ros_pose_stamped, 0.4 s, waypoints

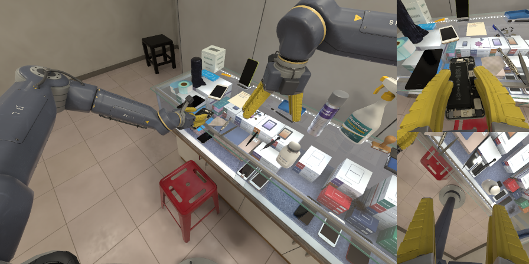R 507 -146 1142, 0 0 -100, 4 -100 0, 110. L 724 93 927, 75 -47 -47, -53 -85 0, 47. Camera 99 11 1485, 68 9 -73, 14 -99 0
right_pose: {position: {x: 0.5070, y: -0.1461, z: 1.1422}, orientation: {x: -1.000, y: -0.020, z: 0.000, w: 0.001}}
right_gripper: {position: 0.1101}
left_pose: {position: {x: 0.7242, y: 0.0933, z: 0.9273}, orientation: {x: 0.823, y: -0.236, z: 0.497, w: 0.140}}
left_gripper: {position: 0.0472}

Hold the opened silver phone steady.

right_pose: {position: {x: 0.5071, y: -0.1460, z: 1.1421}, orientation: {x: -1.000, y: -0.019, z: 0.000, w: 0.001}}
right_gripper: {position: 0.1102}
left_pose: {position: {x: 0.7208, y: 0.0958, z: 0.9233}, orientation: {x: 0.824, y: -0.238, z: 0.493, w: 0.142}}
left_gripper: {position: 0.0463}
